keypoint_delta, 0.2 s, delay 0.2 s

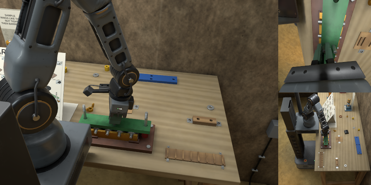R -64 576 614, -18 98 -2, -13 0 99, 9. Base. Camera 1522, 2 60 80, 100 -3 0

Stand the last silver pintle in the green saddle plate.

R500500500502500485498500515 B500500500
